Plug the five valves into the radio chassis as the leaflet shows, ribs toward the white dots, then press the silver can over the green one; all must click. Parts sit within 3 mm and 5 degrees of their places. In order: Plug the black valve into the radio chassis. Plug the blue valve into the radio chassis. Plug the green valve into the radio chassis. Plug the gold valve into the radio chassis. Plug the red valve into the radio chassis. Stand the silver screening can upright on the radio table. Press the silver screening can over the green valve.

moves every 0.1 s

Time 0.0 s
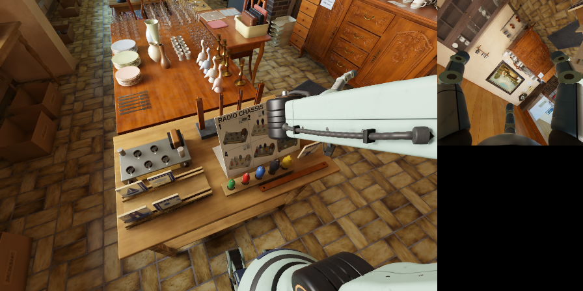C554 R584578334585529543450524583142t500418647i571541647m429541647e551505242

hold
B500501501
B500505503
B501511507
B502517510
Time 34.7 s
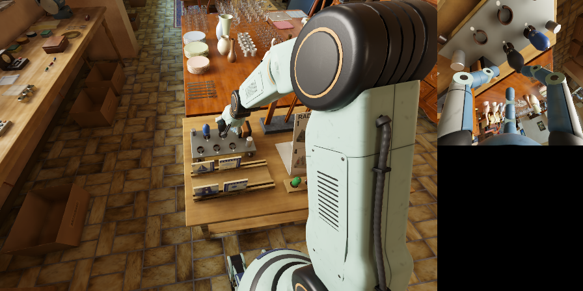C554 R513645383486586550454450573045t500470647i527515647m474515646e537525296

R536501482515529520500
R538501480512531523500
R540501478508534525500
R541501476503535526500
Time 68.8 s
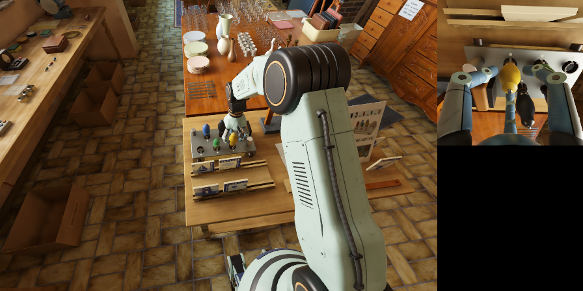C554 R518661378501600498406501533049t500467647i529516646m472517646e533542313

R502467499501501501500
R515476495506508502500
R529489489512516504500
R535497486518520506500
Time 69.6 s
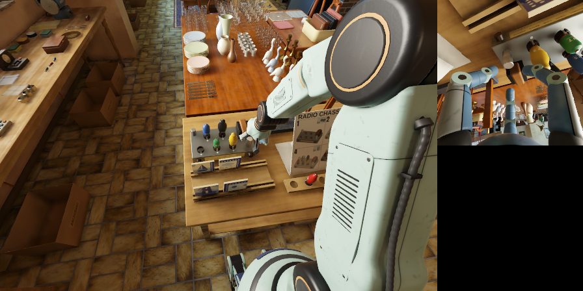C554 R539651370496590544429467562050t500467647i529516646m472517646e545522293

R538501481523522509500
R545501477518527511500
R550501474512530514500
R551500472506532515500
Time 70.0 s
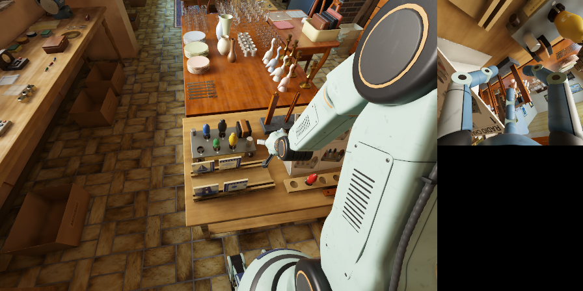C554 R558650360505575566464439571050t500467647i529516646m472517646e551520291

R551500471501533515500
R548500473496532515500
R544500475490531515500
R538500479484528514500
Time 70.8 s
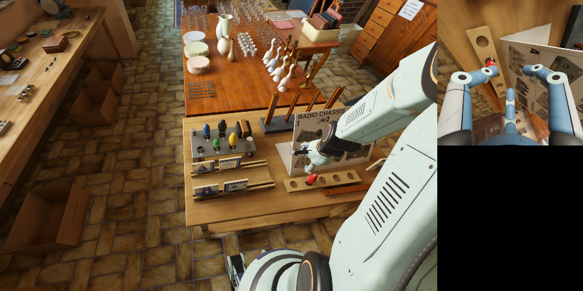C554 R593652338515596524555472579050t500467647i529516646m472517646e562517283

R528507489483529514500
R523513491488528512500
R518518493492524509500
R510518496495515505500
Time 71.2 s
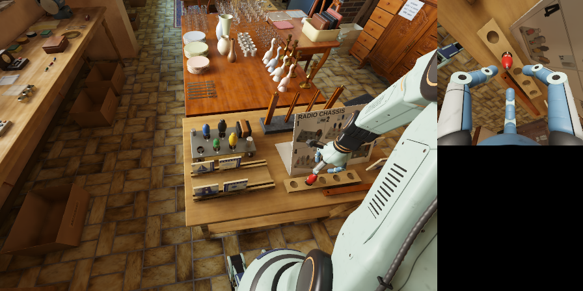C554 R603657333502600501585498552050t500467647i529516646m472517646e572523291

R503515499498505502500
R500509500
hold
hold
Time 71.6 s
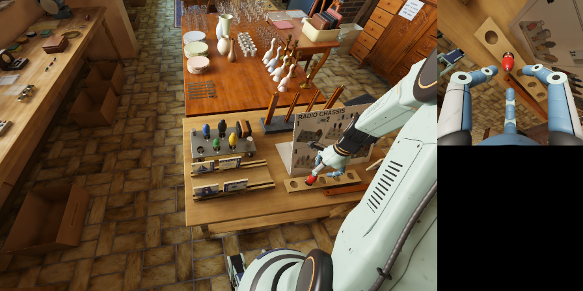C554 R604661333500600500588500548050t500467647i529516646m472517646e575526294

hold
hold
R497507499500498500500t500505500i496498500m504498500
R495514498500495500500
R496520499500497500500t500501500i499499500m501499500
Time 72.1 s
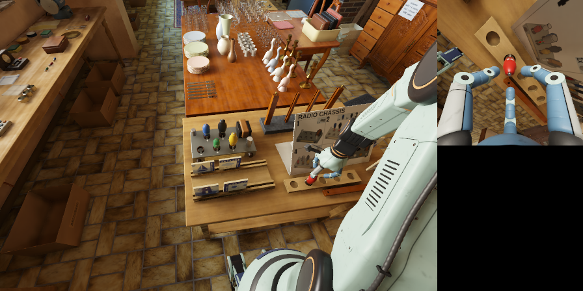C554 R602666332500600500586500552042t500472647i526515646m475515646e575527295

R499522500t500505498i494497498m506496498
R500523500501502500500t500501500i499500500m500499500
R500522500501503500500t500505499i494497498m506496498
R500517500500502500500t500508497i490494496m510494496
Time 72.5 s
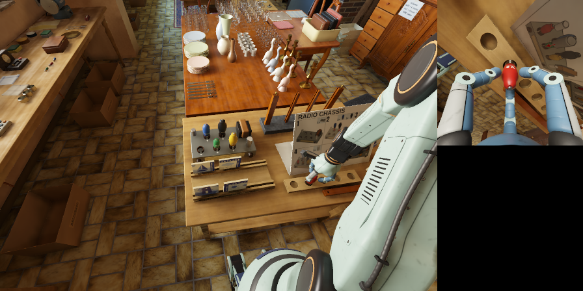C554 R602675332500600500587500549034t500475646i522513645m478512645e578533301

R500511501500501500500t500498501i501500501m499501501
R500506500
Rt500494502i506504503m494504503
Rt500498501i503502501m497502501
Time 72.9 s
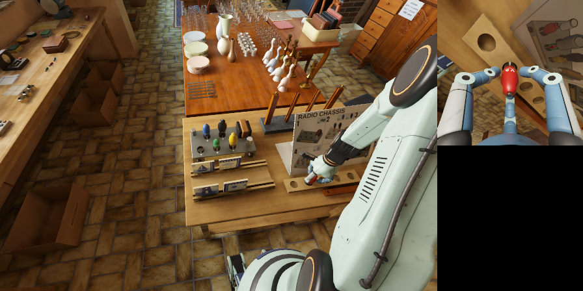C554 R602678332500600500587500549039t500472647i523513646m477514646e579536303

hold
hold
Rt500506500i495497500m505497500
hold
Rt500506500
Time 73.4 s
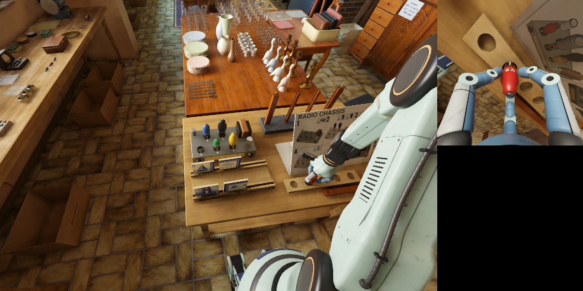C554 R602678332500600500587500549032t500477647i521512647m479512647e579536303

Rt500506500i495497500m505497500
Rt500501500i495497500m502499500
Rt500502499i499499499m502499499
Rt500509496i491495495m510494495
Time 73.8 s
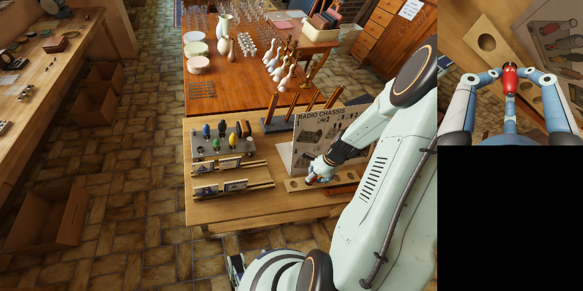C554 R602677332500600500587500549029t500478647i519511647m480512647e579535302

Rt500516493i484491491m517490491
Rt500514494
hold
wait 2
R500490500500499500500
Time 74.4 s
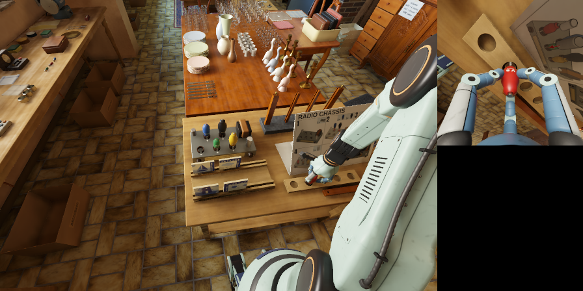C554 R602677332500600500587500549026t500480647i518511646m481512646e579536302

R500479500500498500500
R499469500501495499500
R497461500502490497500
R491452502504482493500
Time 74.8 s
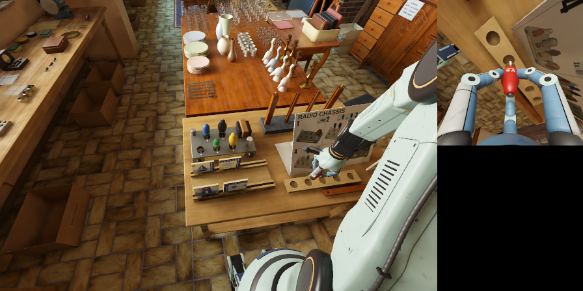C554 R602664332502600502583497556026t500480647i518511646m481512646e574527294

R484448503508475489500t500514494i485490492m516489492
R475450506513473487500t500515493i482489490m518488490
R468457508517474487500t500517492i480488489m520487489
R462467512519475488500t500518491i480487488m521487487
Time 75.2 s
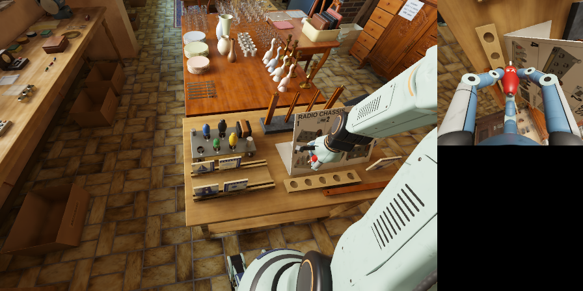C554 R590641337517594528548467581026t500480647i518511646m481511646e558512275

R458476515520476490500
R454484520519476491500
R449491523517475492500
R445497526511474493500
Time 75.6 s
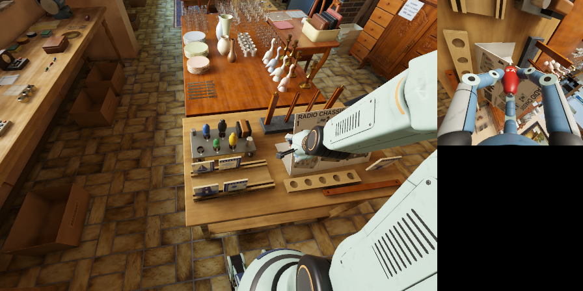C554 R572635345515582555515443581026t500480647i518511646m482511646e551509266

R444499528507474493500
R445500528504475494500
R446501527502476494500
R446501526501477494500
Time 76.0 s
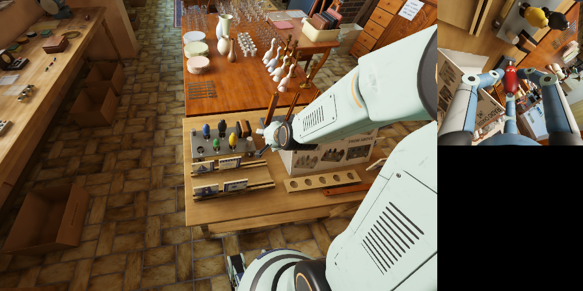C554 R545634359499577564474438574026t500480647i518511646m482511646e548511272

R444501526500477494500
R443501525497477493500
R443501523492478493500
R442502521487479492500
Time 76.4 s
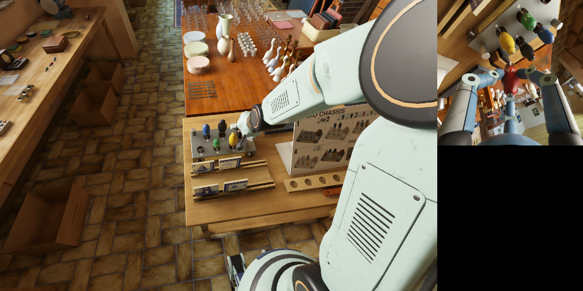C554 R521634369487583555444448565026t500480647i518511646m482511646e543514279

R440504520482479491500
R438506517479479490500m520486488
R440508515478479490500
R442513513478479490500
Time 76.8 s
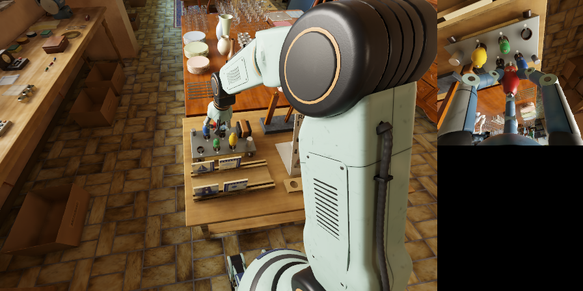C554 R498637375489596526422475557026t500480647i518511646m482511646e531524294

R445518511480479489500
R455525507485481490500
R467529504491486493500
R482524502496492497500
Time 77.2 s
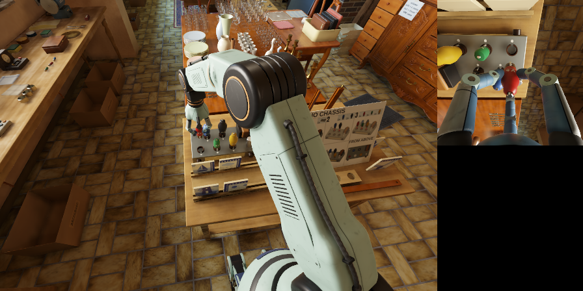C554 R478649378500600500406500535026t500480647i518511646m482511646e516545309

R494517501
R500509501
hold
R500500500
hold
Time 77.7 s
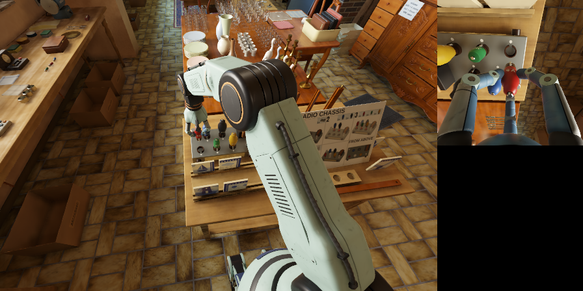C554 R477653378500600500406500534026t500480647i518511646m482511646e514549311

hold
hold
R501506494500499500500
R502514488499499500500
R502519487498500499500
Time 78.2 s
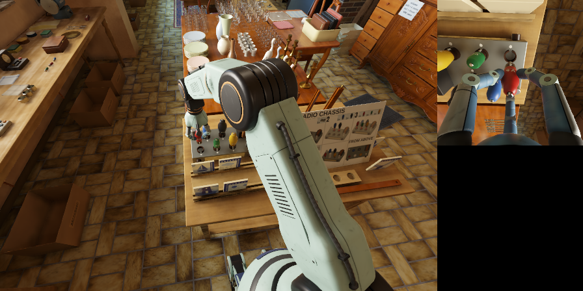C554 R478657375500600499406501534026t500480647i518511646m481511646e514548310

R501521489
R501519494
R500515498500499500500
R500511500
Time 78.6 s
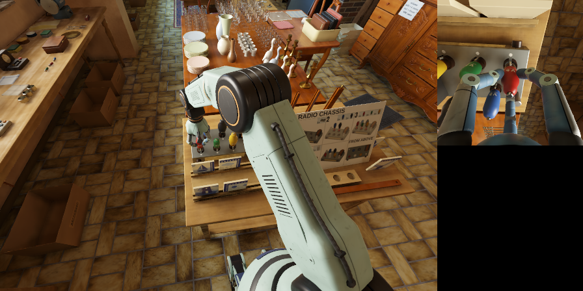C554 R478664373501600498406502533026t500480647i518511646m481511646e513551311

R500508500
R500507500
R500507500
R500507500
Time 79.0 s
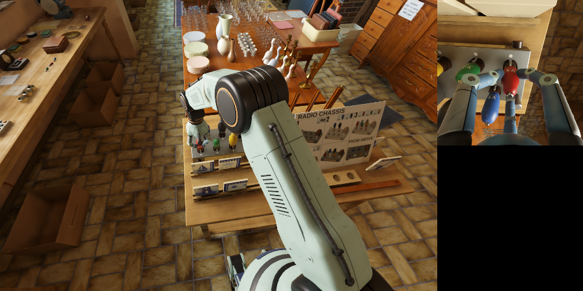C554 R478667373501600498406501533026t500480646i518510646m481511646e513552312

hold
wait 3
R500506500
R500509499
R500511499
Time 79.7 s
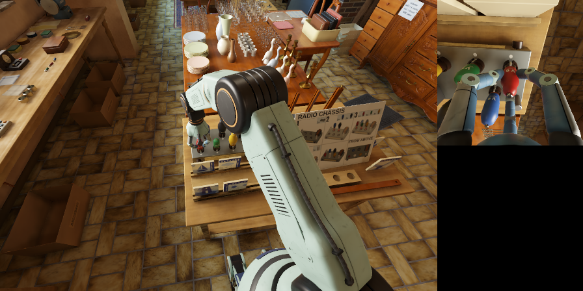C554 R478667373501600499406501533025t500480646i517510645m481511646e512553313

R500512499
R499511499m521488488
R500509499
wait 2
R500505500
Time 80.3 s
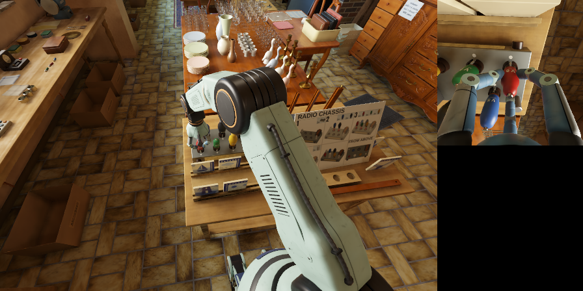C554 R478668373501600499406501533025t500480646i517510645m482511645e512553313

R500502499
R500500499
R500498500
hold
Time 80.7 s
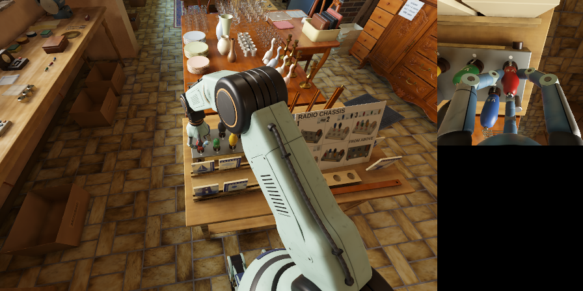C554 R478668372501600498406502533026t500480646i518511646m481511646e513553312

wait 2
R500499499t500509496i489493495m511493495
R500500499t500501500i499500500m501500500
Rt500498500i502501500m498501500
R500501500t500496500i503502500m497502500
Rt500494500i505502500m496502500
Ri505502500m495502500
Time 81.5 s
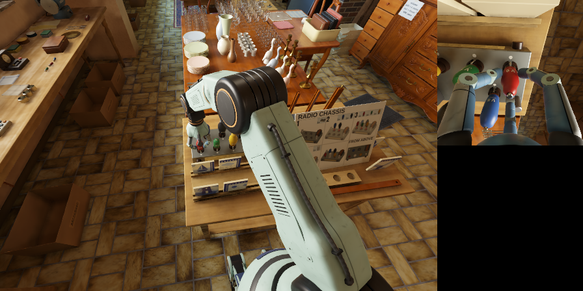C554 R478668372501600498406502533034t500475647i521513646m478513646e513553312

Rt500497500i503501500m498501500
hold
R500499500t500494499i505503500m496503500
R500491500t500494500i506503500m495503500
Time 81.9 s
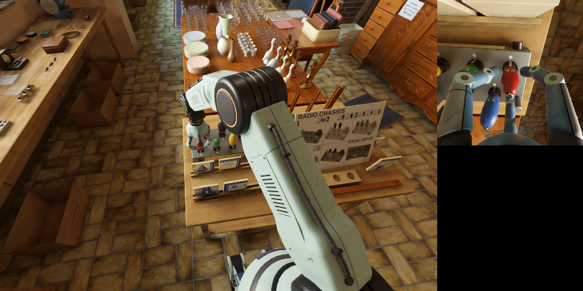C554 R478667372501600498406502533045t500469646i526515646m474515646e513553312

R500482499
R500473499
R500467499
R501465499503502503500
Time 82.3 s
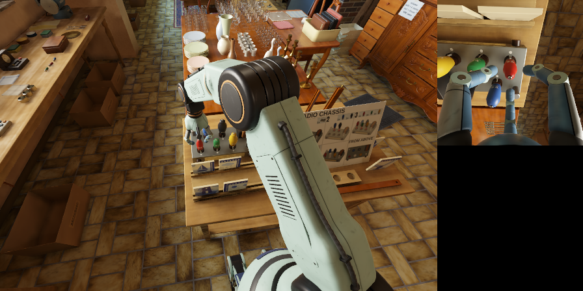C554 R478655372500600499406500533052t500466647i529517646m471517646e514547309

R501467497508503508500
R502471495514503511500
R503475493518503513500
R503480492520502513500
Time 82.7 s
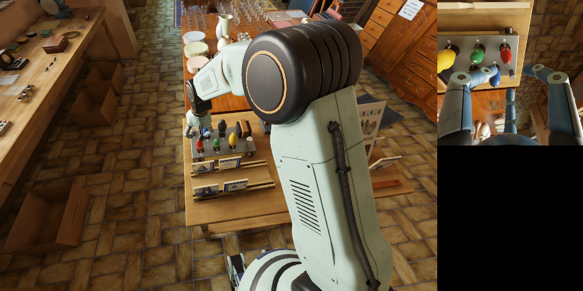C554 R478643371484596522409476535052t500466647i530517646m471517646e522531298

R503483491522501513500
R503485489522500512500
R503487487522500512500
R503491486520500512500
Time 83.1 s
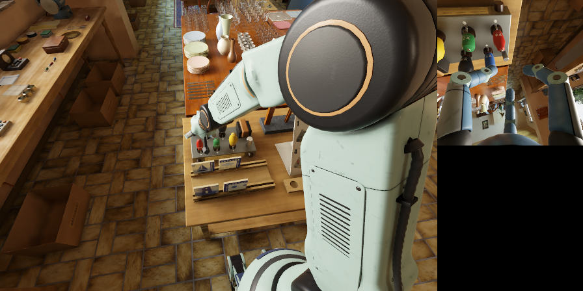C554 R479636366468579552416451523052t500466647i530517646m470517646e529520286

R503495485517500510500
R502497486513500507500
R502499489509500505500
R501500494
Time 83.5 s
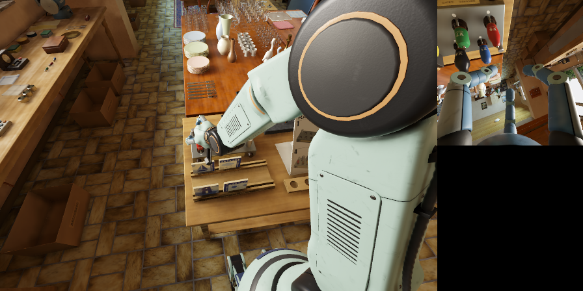C554 R480634361460565565422439513052t500466647i530517646m470517646e530518283

hold
hold
hold
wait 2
B499498501
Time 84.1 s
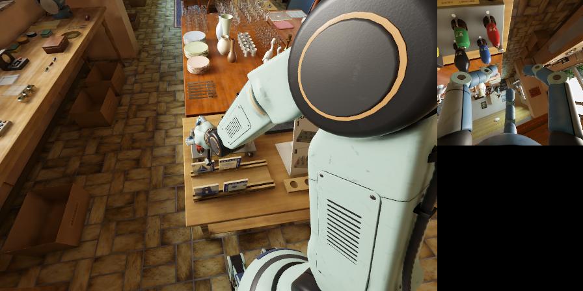C554 R480634361460565565422439513052t500466647i530517646m470517646e530518283

B499497501
B498495502
R501500500 B497494503
B496492504
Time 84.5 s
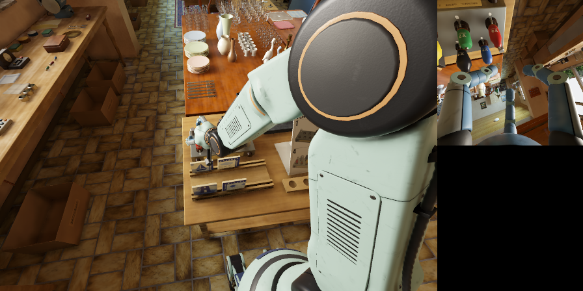C554 R480634361460565564422439513052t500466647i530517646m470517646e529518283

B496490505
B495489505
B494488506
B494486507
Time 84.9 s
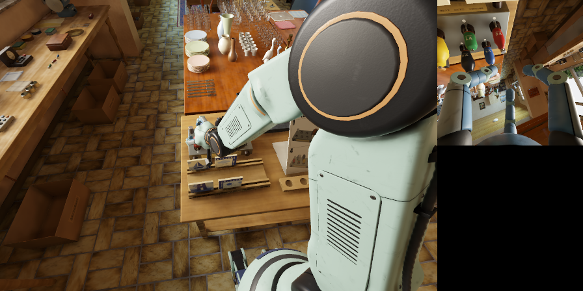C554 R480634361460565565422439513052t500466647i530517646m470517646e529518283

B493484508
B492483508
B492482509
B491480510
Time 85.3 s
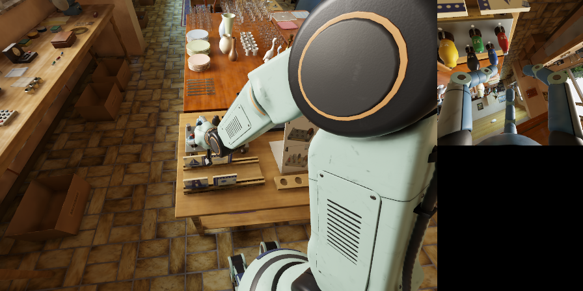C554 R480634361460565565422439513052t500466647i530517646m470517646e529518283

B491478510
B490477510
B489476511
B489475513
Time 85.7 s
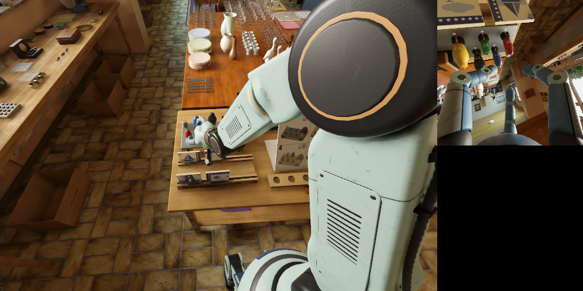C554 R480634361460565565422439513052t500466647i530517646m470517646e529518283

B489474513
B488472513
R500500500 B487471514
B487470515
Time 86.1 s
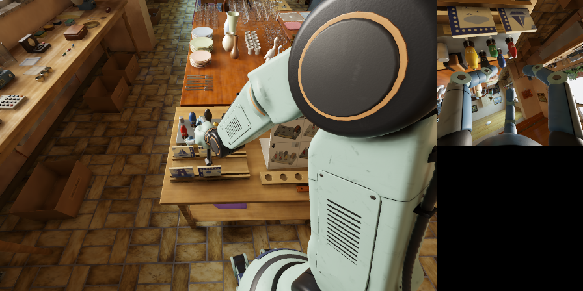C554 R480634361460565565422439513052t500466647i530517646m470517646e528518283

B486469515
B486468515
B486467516
B485466516
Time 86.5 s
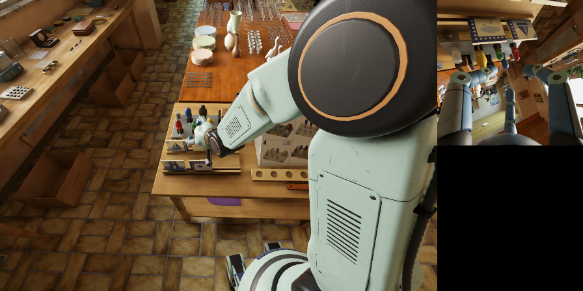C554 R480634361460565565422439513052t500466647i530517646m470517646e528518283

B485465517
B484464517
B484464517
B484463518
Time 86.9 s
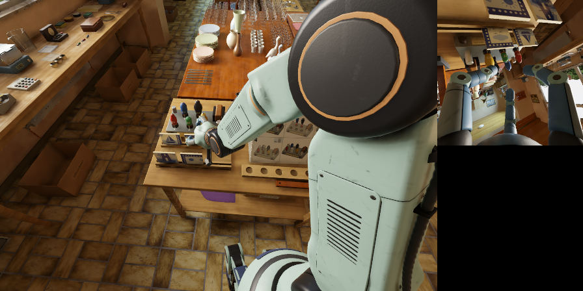C554 R480634361460565565422439513052t500466647i530517646m470517646e528518284

B484462519
B483461519
B483461518
B483461519
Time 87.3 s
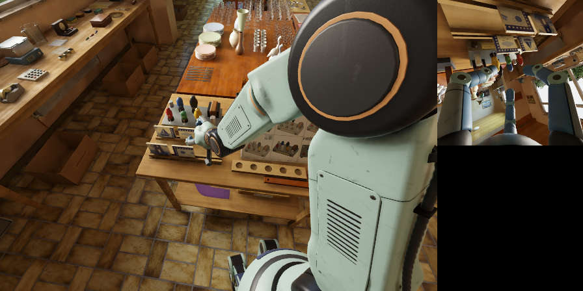C554 R480634361460565565422439513052t500466647i530517646m470517646e530518283

B483460519
B483460519
B482459519
B482459520
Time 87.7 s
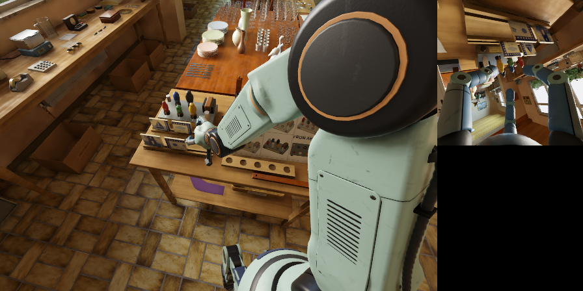C554 R480634361460565565422439513052t500466647i530517646m470517646e528518284

B482459520
B483460519
B483459519
B482459520
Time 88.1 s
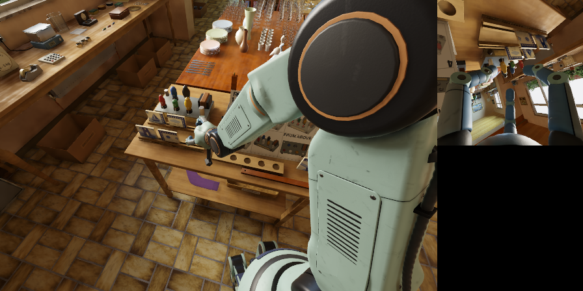C554 R480634361460565565422439513052t500466647i530517646m470517646e528518284

B482459520
B483460520
B483460519
B482460519
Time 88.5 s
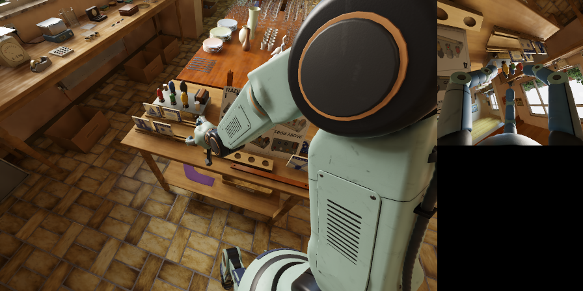C554 R480634361460565565422439513052t500466647i530517646m470517646e528518283

B482460519
B483460519
B483461519
B484462518
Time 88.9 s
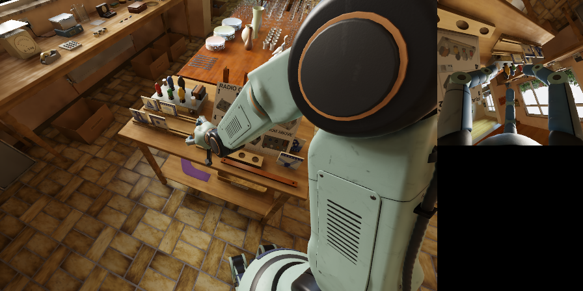C554 R480634361460565565422439513052t500466647i530517646m470517646e528518283

B484462518
B484463518
B484464517
B485465517
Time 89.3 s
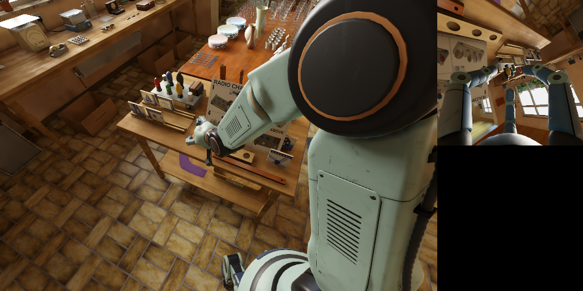C554 R480634361460565565422439513052t500466647i530517646m470517646e528518284

B485465517
B485466517
B485467516
B486468515
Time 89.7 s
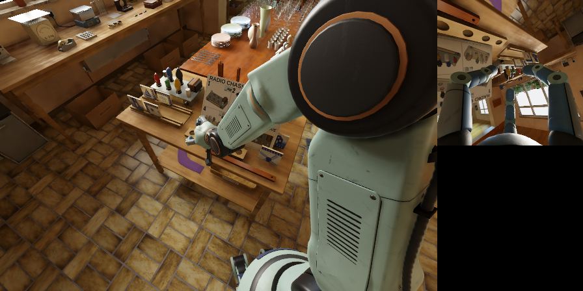C554 R480634361460565565422439513052t500466647i530517646m470517646e528518284

B487470514
B487470514
B487471514
B488472514
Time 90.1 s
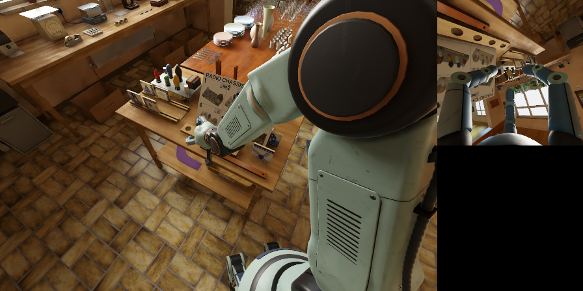C554 R480634361460565565422439513052t500466647i530517646m470517646e528518283

B489474513
B489475512
B489476511
B490478510
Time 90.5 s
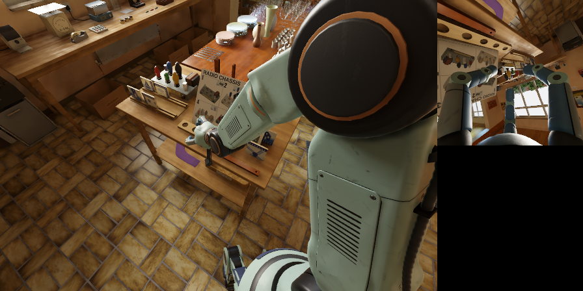C554 R480634361460565565422439513052t500466647i530517646m470517646e530518283

B491479510
B492481510
B492482509
B492483508
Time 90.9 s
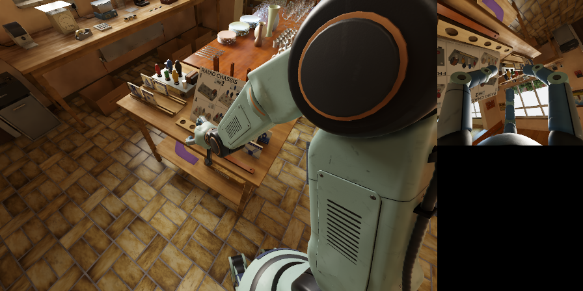C554 R480634361460565565422439513052t500466647i530517646m470517646e529518283

B493485507
B494486507
B495488506
B495489505
